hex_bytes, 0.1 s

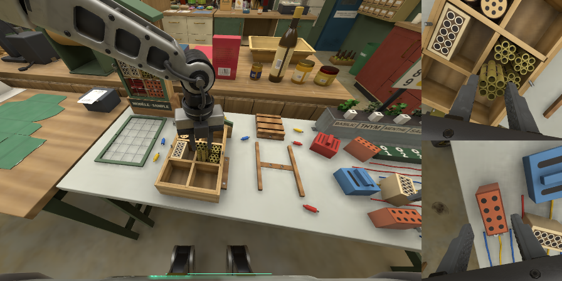R 484 337 88, 0 100 0, 6 0 100, 49. L -27 319 262, 0 100 0, 99 0 16, 35. Base. Head 0 49. Camera 442, 0 75 66, 100 0 0

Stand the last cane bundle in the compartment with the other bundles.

8008068208008008008DE801806838800800800BC9800800800800800
